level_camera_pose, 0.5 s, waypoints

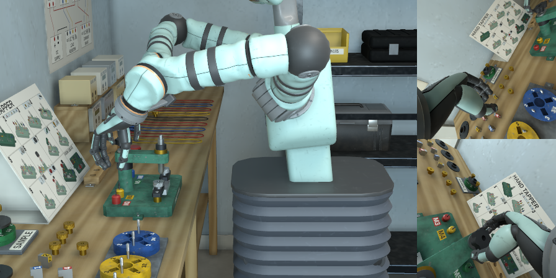R -224 453 1726, 0 100 1, -95 1 -32, 48, tips 13 9 104, 20 69 105, 6 69 105. L -195 398 1321, 0 100 0, 92 0 -40, 19, tips 13 -24 105, 20 -55 105, 5 -55 105. Base. Camera 617, 0 26 97, 100 1 0
R444613681500600501405501468048t500500500i500500500m500500500 L451600580500600500592500460019t500500500i500500500m500500500 B500500500

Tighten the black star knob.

R444614681500600501480501402049i500501500m500501500 Lt500501500
